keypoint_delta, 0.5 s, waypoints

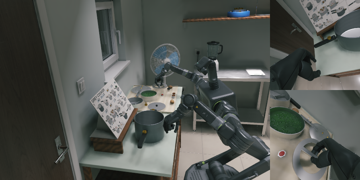R 196 826 2105, 8 100 -1, -97 8 24, 9, tips 15 35 124, 23 59 125, 6 59 125, -10 41 57, -22 41 51. L 158 708 1071, 0 100 0, 100 0 2, 19, tips 15 -23 125, 15 -70 125, 6 -43 75, -10 -40 66, -22 -39 60. Base. Camera 911, -3 38 92, 100 7 0

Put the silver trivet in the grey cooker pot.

R494466374493501500510500496t502519493i498490496m500490495r500500500l500501499 L511500476504500504496500497t500500500i500500501m500500500r500500501l500499500 B500500500
